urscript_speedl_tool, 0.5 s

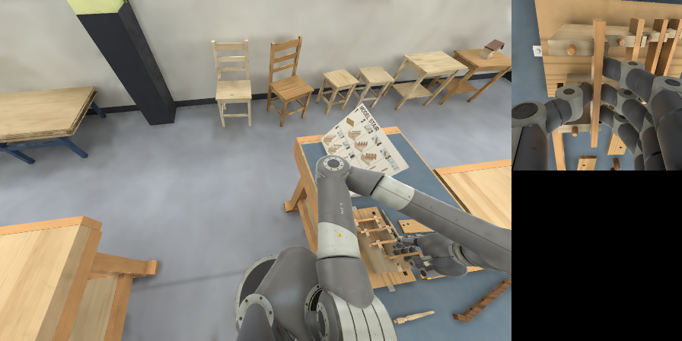R 538 683 84, -1 99 11, -14 -11 98, 2, tips 0 -15 175, 30 10 178, 0 11 177, -30 11 178. Base. Camera 867, 0 84 54, 100 0 0

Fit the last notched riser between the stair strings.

speedl(in_tool([0.000, -0.003, 0.015, 0.02, 0.00, 0.00]), a=5)
rq_move(255)
set_thumb([0.000, 0.000, 0.000])
set_index([0.000, 0.000, 0.000])
set_middle([0.000, 0.000, 0.000])
set_ring([0.000, 0.000, 0.000])
set_base([0.000, 0.000, 0.000])
